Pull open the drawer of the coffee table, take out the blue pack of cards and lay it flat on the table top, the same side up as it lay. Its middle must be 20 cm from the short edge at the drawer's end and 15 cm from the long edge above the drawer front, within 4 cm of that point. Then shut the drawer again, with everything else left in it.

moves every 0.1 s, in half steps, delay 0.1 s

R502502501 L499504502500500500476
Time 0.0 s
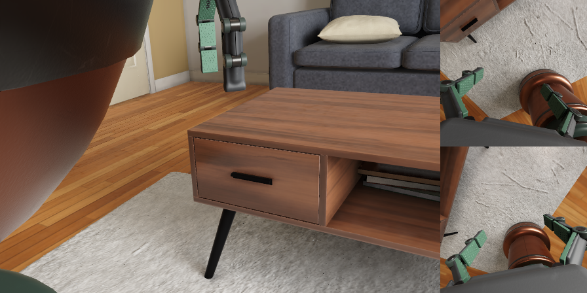C520 R572514308500600500523500403138e571461219 L499527394500600500523500403138e415492381

L501514511501496498500e494492508
L502532527505490494500e476480514
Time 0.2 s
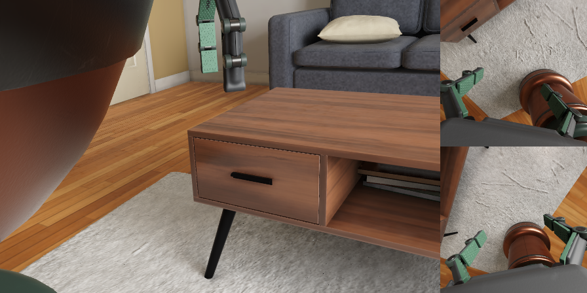C520 R572514307500600500523500403138e571461219 L499527394500600500523500403136e415492381

R499504502 L503556545509480489500e463476504
R499504502 L502576562510472485500
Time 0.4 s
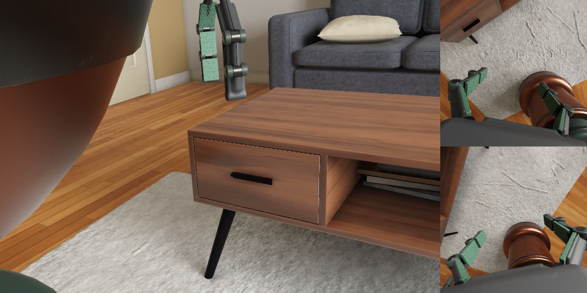C520 R572514307500600500523500403138e571461219 L499530396502600502527501404121e414490382

L503588574512468481500
L504596582514466478500
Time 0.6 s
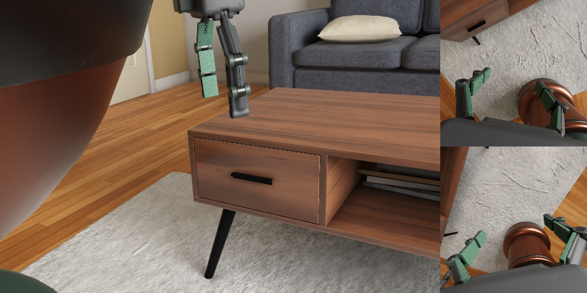C520 R572514307500600500523500403138e571461219 L499537402506600505536503407114e410489381

L503598584517464478500
L503598584517464478500
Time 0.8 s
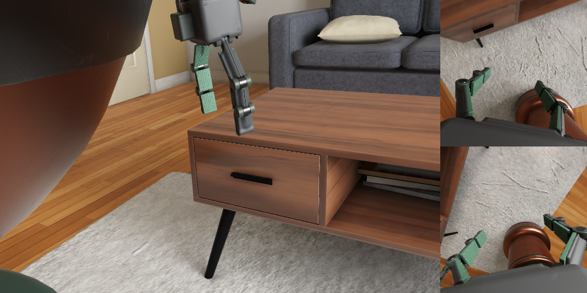C520 R572514307500600500523500403138e571461219 L500546409512599510546504411114e408490377

L503596584516464480500
L503596584516464480500
